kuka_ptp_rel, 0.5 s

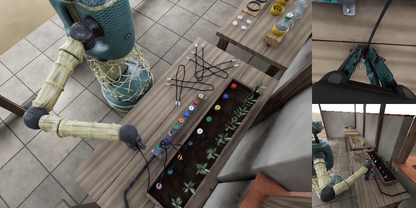R joints 72 77 108 107 87 92 46, 653 -518 18, 0 0 -100, -29 -96 0, 24. Torso joints 522. Camera 931 -605 1100, -28 30 -91, 81 59 -5

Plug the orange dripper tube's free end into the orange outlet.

PTP_REL {A1 0.53, A2 0.01, A3 0.11, A4 0.04, A5 0.28, A6 0.56, A7 0.04}
GRIP(0.0)
